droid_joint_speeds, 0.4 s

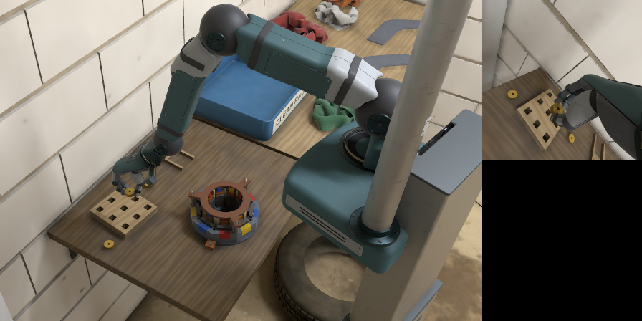R joints -24 69 95 -21 0, 583 252 135, 1 0 -100, 91 41 1, 17, tips 15 30 124, 24 63 125, 6 60 125. Torso joints 920. Base. Camera -300 812 1214, 48 -55 -68, -72 -70 5

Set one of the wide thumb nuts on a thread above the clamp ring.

[0.25, -0.14, 0.61, -0.47, 0.01, 0.98, 0.000, 0.000, 0.000, 0.000, 0.000, 0.000, 0.000, 0.000, 0.000, 0.000, 0.000, 0.000, 0.000]
